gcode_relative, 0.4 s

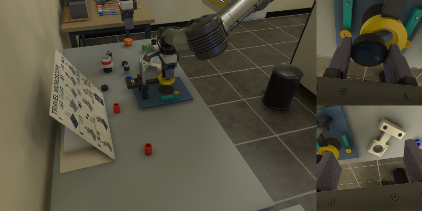R 489 -84 296, 0 0 -100, 0 -100 0, 94. L 358 139 130, 0 0 -100, -1 -100 0, 49. Base. Camera 645 1016 694, -21 -74 -64, -96 27 -1

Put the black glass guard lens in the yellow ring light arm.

T2 G91 G1 X-0.5 Y-19.4 Z-9.7 A0.0 B0.0 C0.0 S43.3
